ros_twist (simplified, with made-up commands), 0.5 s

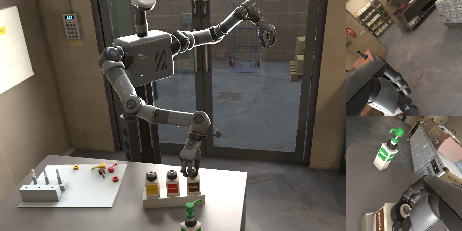R 683 -183 1025, 1 0 -100, 33 -95 0, 37, tips 17 19 123, 26 73 125, 6 72 124, -14 43 56. L 427 538 1379, 0 0 -100, -90 -44 0, 5, tips 17 -36 124, 24 -57 125, 6 -57 125, -13 -40 67. Base. Camera 1710 -929 1906, -76 49 -43, 57 82 -7

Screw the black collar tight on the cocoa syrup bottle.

right_twist: {linear: {x: 0.001, y: 0.001, z: 0.001}, angular: {x: 0.00, y: 0.00, z: 0.51}}
right_gripper: {position: 0.043}
right_thumb: {thumb_x: -0.005, thumb_y: -0.041, thumb_z: 0.008}
right_index: {index_x: 0.002, index_y: 0.026, index_z: 0.005}
right_middle: {middle_x: 0.000, middle_y: 0.022, middle_z: 0.005}
right_ring: {ring_x: 0.000, ring_y: 0.000, ring_z: 0.000}
left_twist: {linear: {x: 0.000, y: 0.000, z: 0.000}, angular: {x: 0.00, y: 0.00, z: 0.00}}
left_gripper: {position: 0.005}
left_thumb: {thumb_x: 0.000, thumb_y: 0.000, thumb_z: 0.000}
left_index: {index_x: 0.000, index_y: 0.000, index_z: 0.000}
left_middle: {middle_x: 0.000, middle_y: 0.000, middle_z: 0.000}
left_ring: {ring_x: 0.000, ring_y: 0.000, ring_z: 0.000}
cmd_vel: {linear: {x: 0.000, y: 0.000}, angular: {z: 0.000}}
